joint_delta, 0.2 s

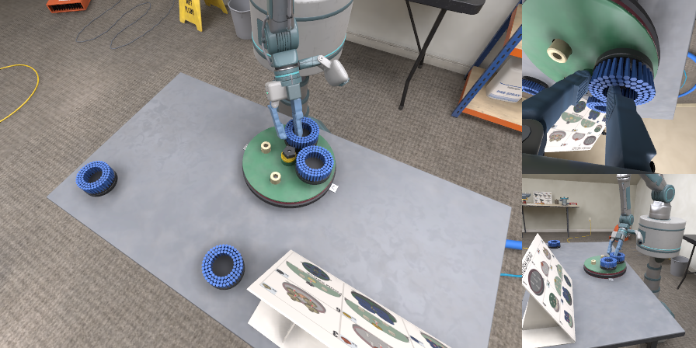R joints -22 54 138 -22 -46 -7, 420 227 88, 38 44 -81, -75 66 0, 30. Torso joints 292. Base. Camera 871 437 694, -41 -31 -86, -54 84 -5

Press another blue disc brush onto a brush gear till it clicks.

R501505499500493498512 B500500500
